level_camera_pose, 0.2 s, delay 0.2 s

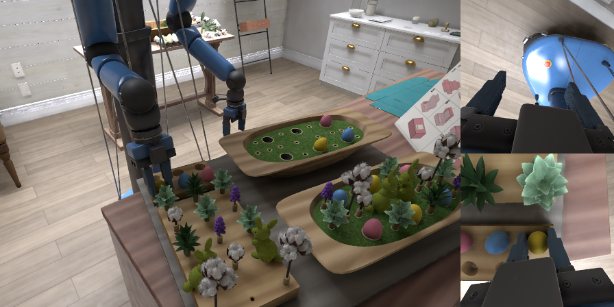R -157 493 570, 15 97 -21, -81 0 -59, 32. L 30 657 1114, 0 100 0, -59 0 -81, 94. Base. Camera 1339, 1 57 82, 100 -2 0
R461623392515597479419500441032 L508664528500600500441500419094 B500500500

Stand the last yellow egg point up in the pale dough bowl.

R463614394515597479420500441030
